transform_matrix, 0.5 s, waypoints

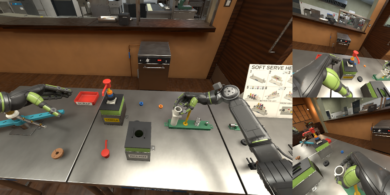R 528 -65 985, -47 61 -64, 79 61 -1, 17, tips 15 24 124, 16 67 125, 6 44 69, -10 40 61, -21 39 55. L 363 374 1115, 25 -73 -64, -95 -33 0, 96, tips 15 12 123, 21 -106 124, 4 -106 125, -13 -107 122, -28 -104 102. Base. Head 11 43. Camera 104 17 1436, 72 13 -68, 18 -98 0
right matrix: -0.388 0.790 -0.475 0.528 0.508 0.613 0.605 -0.065 0.769 -0.007 -0.639 0.985; gripper: 0.017; thumb: 0.015 0.024 0.124; index: 0.016 0.067 0.125; middle: 0.006 0.044 0.069; ring: -0.010 0.040 0.061; little: -0.021 0.039 0.055
left matrix: 0.209 -0.945 0.251 0.363 -0.604 -0.327 -0.727 0.374 0.769 0.000 -0.639 1.115; gripper: 0.096; thumb: 0.015 0.012 0.123; index: 0.021 -0.106 0.124; middle: 0.004 -0.106 0.125; ring: -0.013 -0.107 0.122; little: -0.028 -0.104 0.102
base: 0.000 0.000 0.000
head: 0.184 0.746

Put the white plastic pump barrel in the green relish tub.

right matrix: -0.387 0.790 -0.475 0.527 0.515 0.613 0.599 -0.064 0.764 -0.013 -0.645 1.015; gripper: 0.002; thumb: 0.016 0.038 0.120; index: 0.017 0.053 0.121; middle: 0.006 0.044 0.064; ring: -0.010 0.041 0.058; little: -0.021 0.040 0.052
left matrix: 0.209 -0.945 0.252 0.363 -0.604 -0.327 -0.727 0.374 0.769 0.000 -0.639 1.115
